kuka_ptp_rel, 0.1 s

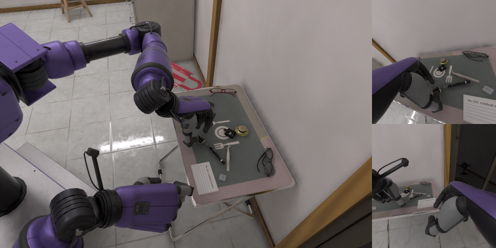R joints 78 -9 -49 95 36 -78 61, 749 344 89, -22 60 -77, 93 37 2, 19, tips 29 50 196, 29 115 198, 11 76 130, -17 70 115, -38 68 104. L joints 96 72 -65 128 51 -116 129, 722 613 32, 21 -1 -98, -15 -99 -2, 19, tips 29 -50 196, 29 -115 198, 11 -76 130, -17 -70 116, -37 -68 105. Torso joints 30. Camera 1003 58 844, -35 55 -76, 84 54 0

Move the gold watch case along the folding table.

L: PTP_REL {A1 -0.48, A2 0.08, A3 -0.17, A4 0.05, A5 -0.38, A6 0.39, A7 0.24}
L: GRIP(19.1)
